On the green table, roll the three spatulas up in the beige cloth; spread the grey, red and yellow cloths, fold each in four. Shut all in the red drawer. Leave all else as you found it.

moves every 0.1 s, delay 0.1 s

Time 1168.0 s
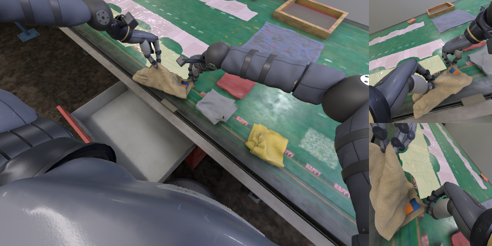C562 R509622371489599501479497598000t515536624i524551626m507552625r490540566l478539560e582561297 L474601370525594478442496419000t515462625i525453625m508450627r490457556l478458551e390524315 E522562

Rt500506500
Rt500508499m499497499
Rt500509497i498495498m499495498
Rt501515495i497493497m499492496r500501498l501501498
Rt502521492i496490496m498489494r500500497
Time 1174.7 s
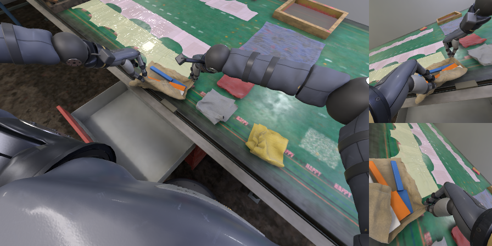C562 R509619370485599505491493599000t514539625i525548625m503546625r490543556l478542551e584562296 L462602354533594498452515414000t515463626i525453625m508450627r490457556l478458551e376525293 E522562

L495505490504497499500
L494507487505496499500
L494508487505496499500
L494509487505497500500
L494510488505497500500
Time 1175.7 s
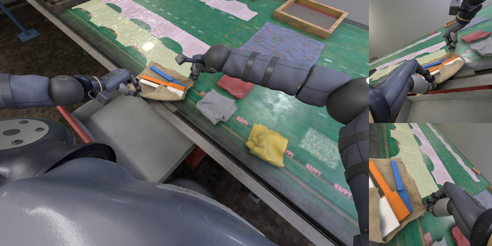C562 R509619370485599505491493599000t514539625i525548625m503546625r490543556l478542551e584562296 L456611343534592519462532413000t515463626i524453625m508450627r490457556l478458551e368538278 E522562

L497508495
hold
hold
hold
hold
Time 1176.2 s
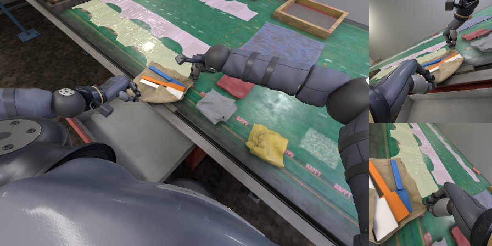C562 R509619370485599505492493599000t514539625i525548625m503546625r490543556l478542551e584562296 L455614341534591523464536414000t515463626i524453625m508450627r490457556l478458551e368541276 E522562

hold
hold
hold
hold
hold
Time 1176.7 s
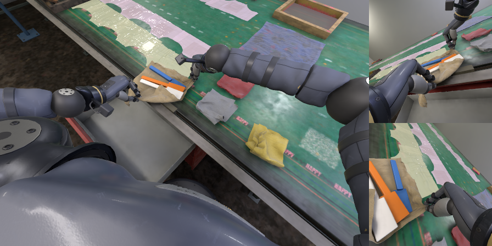C562 R509619370485599505491493599000t514539625i525548625m503546625r490543556l478542551e584562296 L455614341534591523464536414000t515463626i524453625m508450627r490457556l478458551e368541276 E522562

hold
hold
hold
hold
Lt502481493i497505498m497508495r500500501l500500501
Lt500496497i500491502m498495498r500502506l501502505
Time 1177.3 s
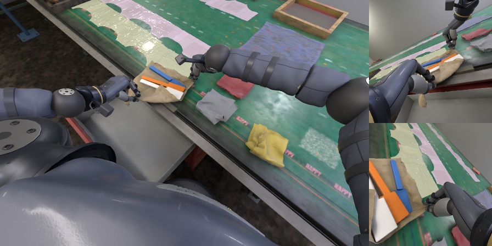C562 R509619370485599505491493599000t514539625i525548625m503546625r490543556l478542551e584562296 L455614341534591523464536414000t515463626i524453625m508450627r490457556l478458551e368541276 E522562

Lt500508499i501484501m499487498r500502505
Lt500512499i501482500m499485498r500502507l501502506
Li500486499m500486500
Lt500506500i499493499m500493500r500500504l500500504
Lm500498501l500500502
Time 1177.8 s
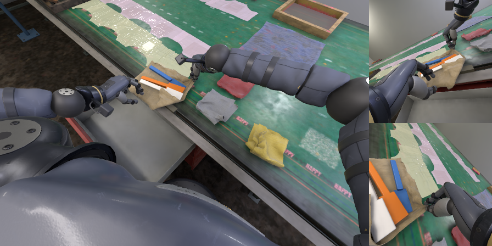C562 R509619370485599505492493599000t514539625i525548625m503546625r490543556l478542551e584562296 L455614341534591523464536414024t515473624i524434626m506433625r490460564l479461558e368540276 E522562

hold
hold
hold
hold
hold
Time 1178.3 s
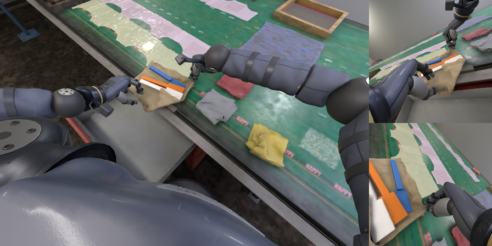C562 R509619370485599505492493599000t514539625i525548625m503546625r490543556l478542551e584562296 L455614341534591523464536414026t515474624i524433625m506433626r490460566l479461560e368540276 E522562

hold
L498496501499503502500t500505500i500494500m500495499
L497490503498507503500
L496484506497511504500m500496500
L496482507496514504500
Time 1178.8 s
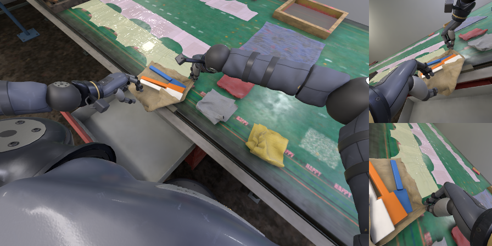C562 R509619370485599505492493599000t514539625i525548625m503546625r490543556l478542551e584562296 L454611342533593519456532416034t515478624i524428625m506429625r490460566l479461560e368537275 E522562

L498484507497515504500
L500489506498515504500
L502494505497515504500
L503498505497515503500
L505500505498515503500
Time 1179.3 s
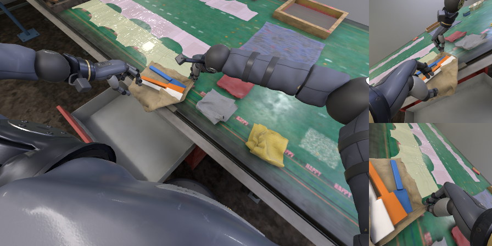C562 R509619370485599505492493599000t514539625i525548625m503546625r490543556l478542551e584562296 L453605345528596504432523431036t515478624i524427625m506428625r490460566l479461560e376517284 E522562

L506500505499515503500
L506499506499515504500
L507499508499515504500
L509500508499515503500
L510500509499515503500
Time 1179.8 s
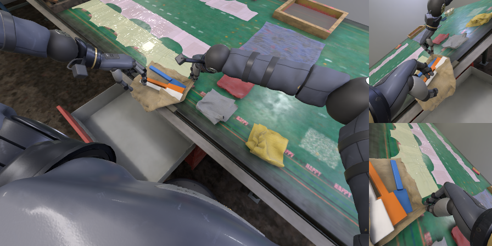C562 R509619370485599505492493599000t514539625i525548625m503546625r490543556l478542551e584562296 L457605348521598494413516453036t515478624i524427625m506428625r490460566l479461560e385509297 E522562

L510500510499514503500
L511500510500514502500
L513500510500515502500
L514499511500515502500
L514499512500515502500
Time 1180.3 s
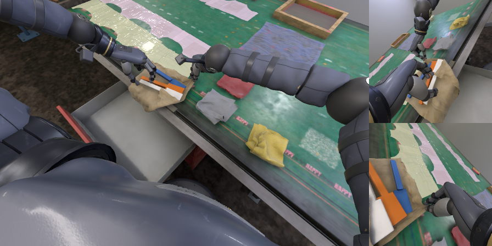C562 R509619370485599505492493599000t514539625i525548625m503546625r490543556l478542551e584562296 L463605353513598488403511480036t515478624i524427625m506428625r490460566l479461560e396508310 E522562

L515500512500515501500
L513500509500513501500
L510500507501509501500
L505500503501505500500
L501499501
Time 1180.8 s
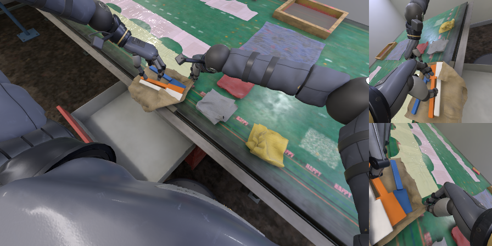C562 R509619370485599505492493599000t514539625i525548625m503546625r490543556l478542551e584562296 L469605358508599486400508503036t515478624i524427625m506428625r490460566l479461560e406509321 E522562

hold
L500500500
hold
hold
hold
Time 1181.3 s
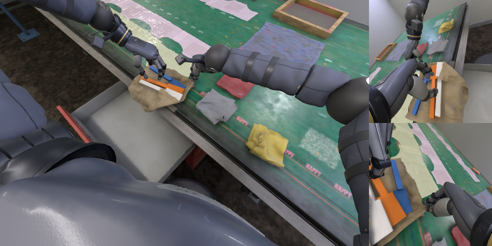C562 R509619370485599505491493599000t514539625i525548625m503546625r490543556l478542551e584562296 L469605358508599486400509504036t515478624i524427625m506428625r490460566l479461560e406510321 E522562

hold
hold
hold
hold
hold
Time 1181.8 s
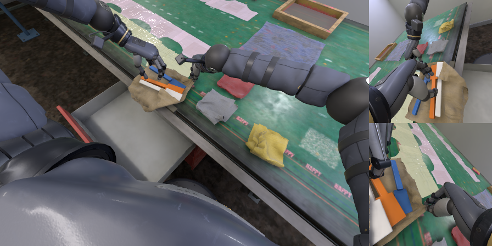C562 R509619370485599505492493599000t514539625i525548625m503546625r490543556l478542551e584562296 L469605358508599486400509504036t515478624i524427625m506428625r490460566l479461560e406510321 E522562

L501500499500503500500t500499500m500501500
L502500499500507500500t501494499i500502500m500503499r500500499l500500499
L504501499500511500500t500498500m500501500r500500501l500499500
L505501498501513500500t500496500m500502500r499500500
L504502497501514501500t500502501m500500501r500500501l500500501
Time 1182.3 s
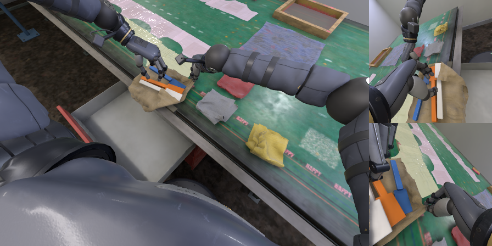C562 R509619370485599505492493599000t514539625i525548625m503546625r490543556l478542551e584562296 L471606358506599485402509516031t515475624i524429625m506430625r490460566l479461559e408510323 E522562

L504503497502514501500
L505504497502514500500m500499500
L505504497502514500500t500501500
L505505497503513500500
L505506497503513500500e504508507
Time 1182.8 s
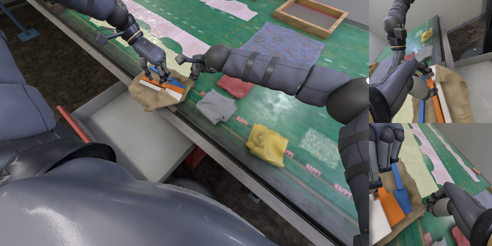C562 R509619370485599505492493599000t514539625i525548625m503546625r490543556l478542551e584562296 L473608356502599488410507542033t515477625i524429625m506429625r490460566l478461560e414512328 E522562

L505506496503513500500e503509507
L504507496503513500500
L505511496504513500500
L506513495505513500500
L504513496505511500500
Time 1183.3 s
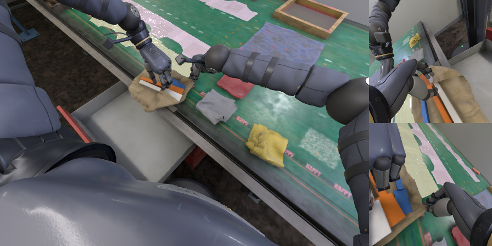C562 R509620370485599505492493599000t514539625i525548625m503546625r490543556l478542551e584562296 L475613355500600495423503564033t515477625i524429625m506429625r490460566l478461560e418515331 E522562

L503511497503507499500
L502506498502504499500
hold
L500500500
hold
hold
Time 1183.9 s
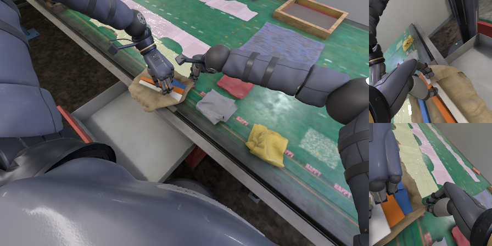C562 R509620370485599505491493599000t514539625i525548625m503546625r490543556l478542551e584562296 L477617354500600500430500571033t515477625i524429625m506429625r490460566l478461560e420517333 E522562

L499502499
L499503498
hold
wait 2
L500500500
L500501500
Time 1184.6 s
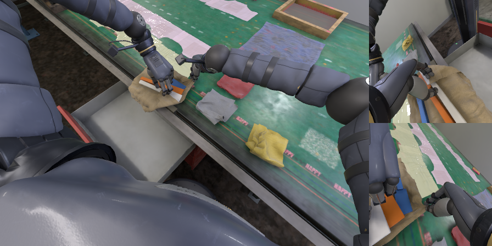C562 R509620370485599505491493599000t514539625i525548625m503546625r490543556l478542551e584562296 L476618353500600500430500571033t515477625i524429625m506429625r490460566l478461560e420517333 E522562

hold
hold
hold
hold
L500501499
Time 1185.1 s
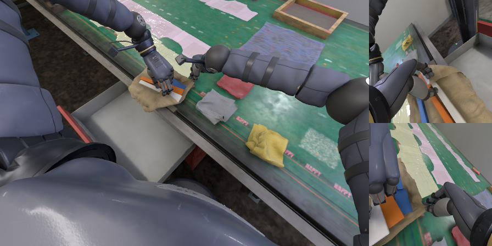C562 R509620370485599505492493599000t514539625i525548625m503546625r490543556l478542551e584562296 L476618353500600500430500571033t515477624i524429625m506429625r490460566l478461560e420517333 E522562

hold
hold
hold
Lt500495500i500507500m500505500
Li500509500
Lt500495500i500504500m500505500
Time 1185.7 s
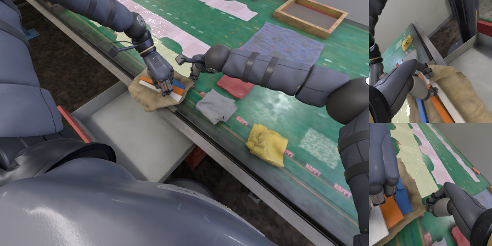C562 R509620370485599505492493599000t514539625i525548625m503546625r490543556l478542551e584562296 L476618353500600500430500571031t515476624i524431625m506430625r490460566l478461560e420517334 E522562

Lt500495500i500503500m500505500
Lt500499500i500501500m500501500
Lt500494498i500504499m500503498r500500498l500500498
Lt501487496i499507498m500506497r500500497l501500497
Lt501485495i499508498m500507497
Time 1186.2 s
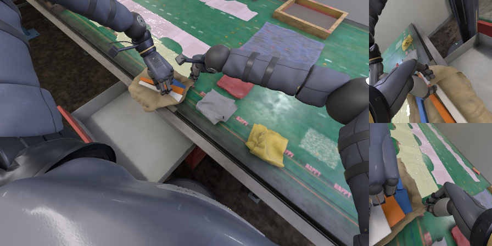C562 R509620370485599505491493599000t514539625i525548625m503546625r490543556l478542551e584562296 L476618353500600500430500571018t515469624i524438625m506436625r490460566l478461560e420518333 E522562

L500501500t501489497m500506499r500500497l501499497
Lt499508502i501496501m500497502r500500502l500500502
Lt499512504i501493502m500495503l500500502
Lr500500502
L500501500m500496502r499500501l500500501
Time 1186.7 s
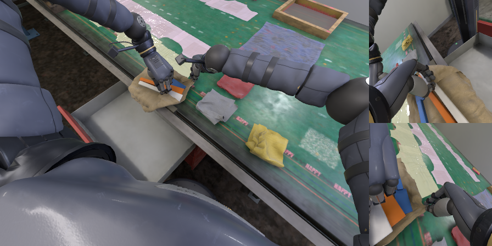C562 R509620370485599505491493599000t514539625i525548625m503546625r490543556l478542551e584562296 L476619353500600500430500571009t515464623i524441624m506441624r491460565l479461558e420518334 E522562

hold
Lr500500501
hold
Lt500501501
hold
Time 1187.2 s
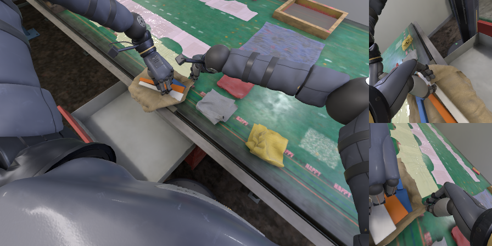C562 R509620370485599505492493599000t514539625i525548625m503546625r490543556l478542551e584562296 L476619353500600500430500571015t515468624i524438625m506438625r490460566l479461559e420518334 E522562

hold
hold
L500501500t500495500i500503500m500504500
Lt500494500i500504500m500505500
Lt501494500i500504500m500506500
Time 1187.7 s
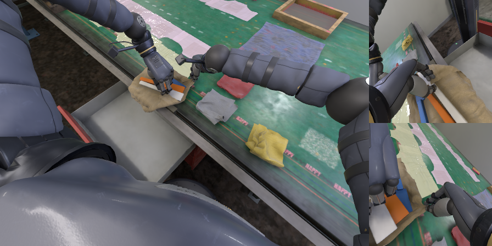C562 R509620370485599505491493599000t514539625i525548625m503546625r490543556l478542551e584562296 L476619353500600500430500571015t514468625i524439625m506438626r490460566l479461559e420518334 E522562

Lt501494500i500505500m500505500
Lt500494500i500505500m500505500
L500500500t500494500i500505500m500505500
Lt500494500i500505500m500505500
L500501500t500495499i500505500m500505500
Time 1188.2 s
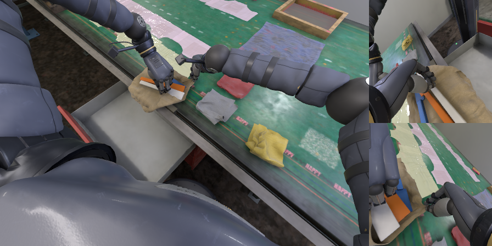C562 R509620370485599505491493599000t514539625i525548625m503546625r490543556l478542551e584562296 L476619353500600500430500571000t515458625i524446625m506447625r490460566l479461559e420518334 E522562

Lt500495499i500506499m500505500
Lt500492498i499503499m500502499
Lt501485495i498505497m500504497r500500498l500500499
Lt502478492i497507497m499508495r500500497l500500497
L500500500t502477491i497508496l501500497
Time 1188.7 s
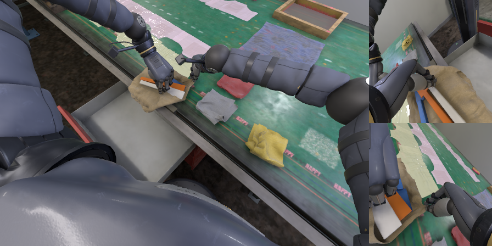C562 R509620370485599505492493599000t514539625i525548625m503546625r490543556l478542551e584562296 L476619353500600500430500571000t515457626i524451625m506450625r490460566l479461559e420518334 E522562

Lr500500497
L500500500r500500497l501499498
L500501500t502484494i499505498m500506497r500500497l500500498
Lt502488496i500503499m500504498r500500497l500500498
Lr500500497l500500498
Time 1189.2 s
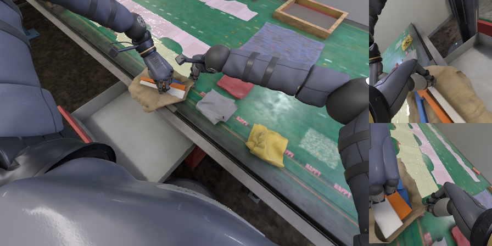C562 R509620370485599505491493599000t514539625i525548625m503546625r490543556l478542551e584562296 L476619353500600500430500571000t514456625i523452625m506451625r490460561l479460555e420518334 E522562

Lt501486496i499503499l500499498
Lm499505498r500499498l500499498
hold
Lr499499499l500499499
L500501500t501484495i498505498m500506497r499499499l500499499
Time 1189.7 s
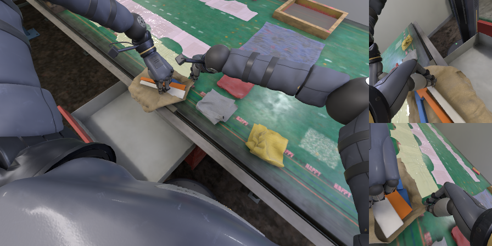C562 R509620370485599505491493599000t514539625i525548625m503546625r490543556l478542551e584562296 L476619353500600500430500571000t515456625i524451625m506451625r491459558l479459552e420518334 E522562

hold
Lt502483494i498506498r500499499
Lt502481493i498507497m499507496r500499499
Lt502479492m499508496r500498499
L500500500t502479492
